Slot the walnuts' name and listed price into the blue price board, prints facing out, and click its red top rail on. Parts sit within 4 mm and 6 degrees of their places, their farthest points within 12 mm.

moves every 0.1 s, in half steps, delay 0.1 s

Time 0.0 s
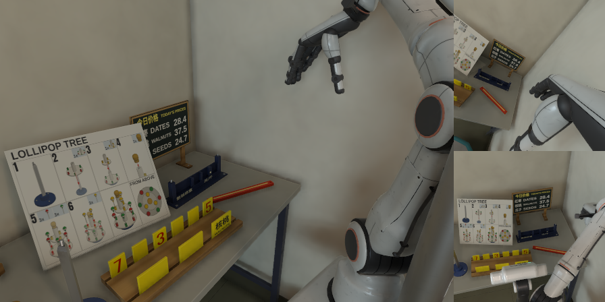C524 R563540457501600501434500575136t521485675i530648677m506649678r482650673l460647646e587531348

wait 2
Ri501500500m501500500r500485502l500497502
Ri503500500m502500500r501441491l502469509
Rm503500500r502418458l509424494
Ri502501500r503434425l510416453
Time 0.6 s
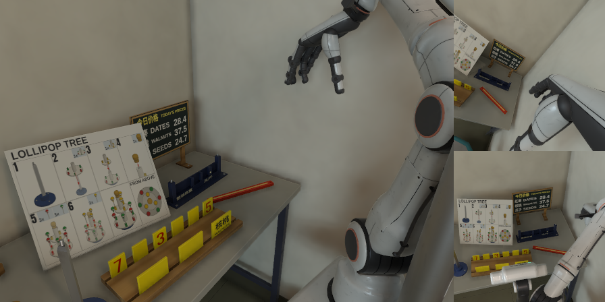C524 R563540457501600501434500575136t521485675i532648677m507649678r483603668l462622654e587531348

Rr502473443l505453435
Rr501495474l502490452
Rr501500496l500501485
Ri500499500r501500493l501500494
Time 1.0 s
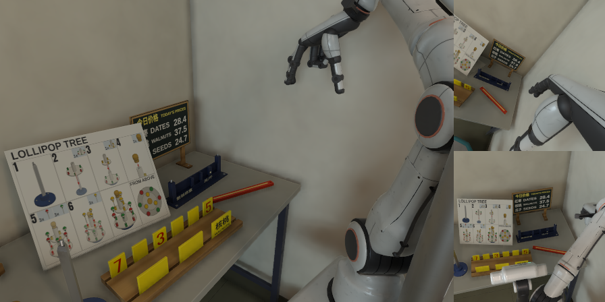C524 R563540457501600501434500575136t521484675i533648677m509649678r485556600l470555589e587531348

R498502498t500506502i500494501m500494500r500501494
R496504498t500511501i501490500m500488500
Rt500511501i501494499m500488500
Rt500511500i501496498m500488500
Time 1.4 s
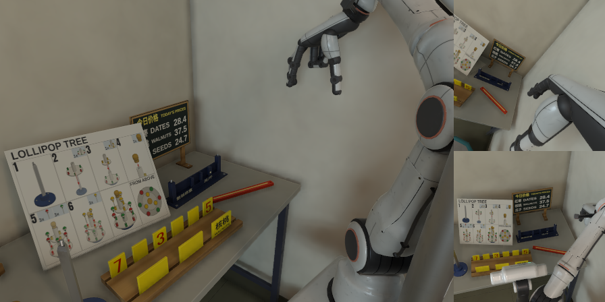C524 R563540456501600501434500575123t522493677i533636680m509640678r486557594l470555585e587531347

Rt500511500i500493499m500488500
Rt500511500i500489500m500488500
Rt500511500i500489500m500488500
Rt500511500i500488500m500488500
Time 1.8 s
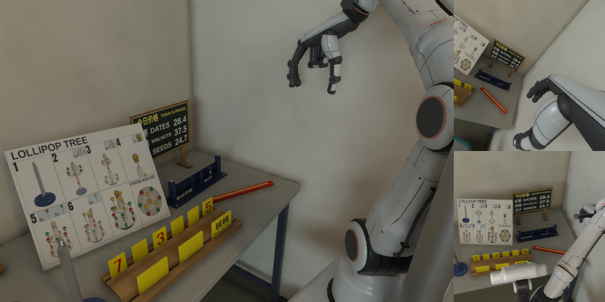C524 R563540456501600501434500575096t522507677i534626678m509624678r486557594l470555585e587531347

Rt500510500i500489500m500488500
Rt500509500i500488500m500488500
Rt500509500i500488500m500488500
Rt500509500i500488500m500488500
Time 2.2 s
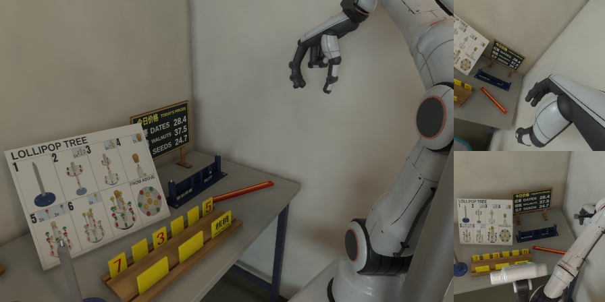C524 R563540456501600501434500575068t522520677i534610678m509608678r486557594l470555585e587531347

Rt500510500i500487500m500488500
Rt500510500i500487500m500488500
Rt500511500i500487500m500489500
Rt500511500i500494500m500495500
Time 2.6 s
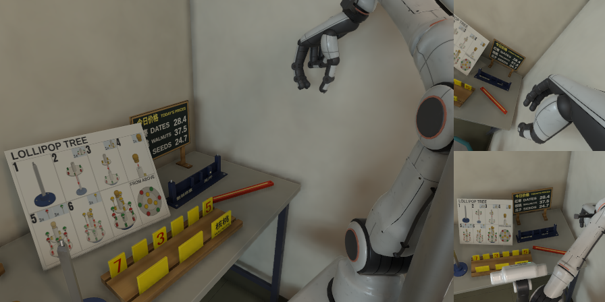C524 R563540456501600501434500575039t522533677i534593678m509592678r486557594l470555585e587531347

Rt500511500i500496500m500497500
Rt500504499i499496499m500497499r500500499l500500499
Ri500499500m500499500l500500499
Rt500501500i500499500l501500500
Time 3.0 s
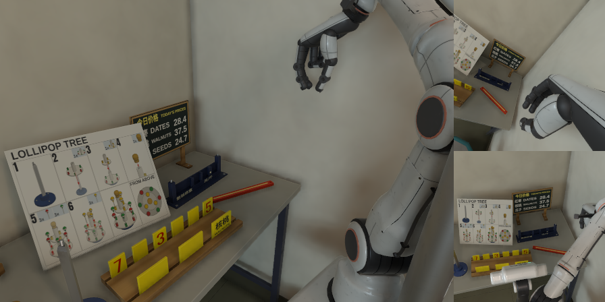C524 R563540456501600501434500575022t522543676i533586678m509586678r486557594l470555584e587531347

Rt500508499i500497499m500497499r500500498l500500499 B499500500
Rt501514497i499494498m500494498r500500496l501500496 B497500500
Rt500499500i500501500m500501500r500500501l500500501 B495500500
Rt499495501i501504501 B494500500
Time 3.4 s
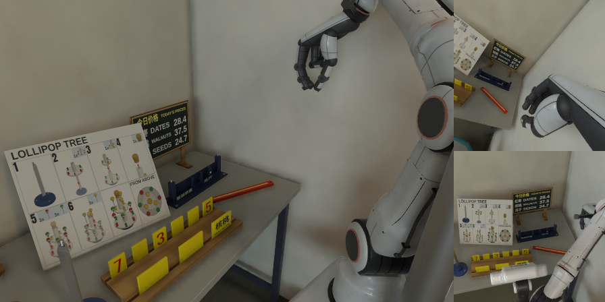C524 R563540456501600501434500575009t522553675i533582677m509583677r486557591l470556582e588531347

Rt499494502 B493500500
B491500500
B490500500
B490500500
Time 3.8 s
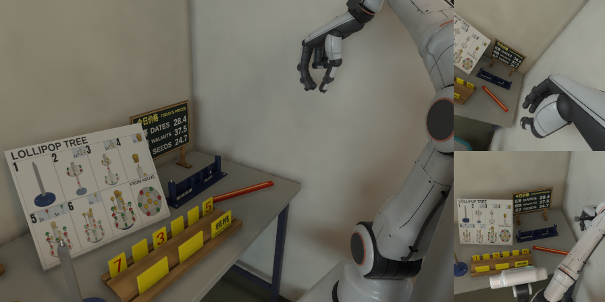C524 R566540453501600501434500575020t521546677i534587678m509587678r486557594l470555585e590531345

B490500500
B491500500
B491500500
B492500500
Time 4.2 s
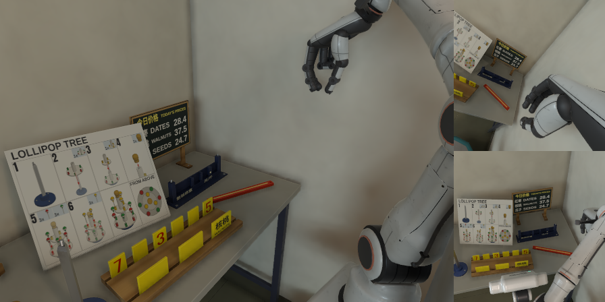C524 R568540450501600501434500575020t521546677i534587678m509587678r486557594l470555585e592531341

B493500500
B494500500
B496500500
hold
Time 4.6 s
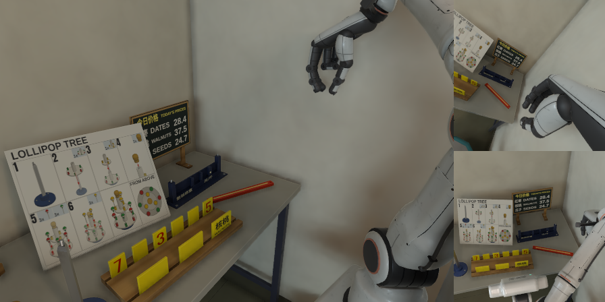C524 R570540448501600501434500575020t521546677i534587678m509587678r486557594l470555585e595531339

hold
hold
hold
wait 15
R485506509
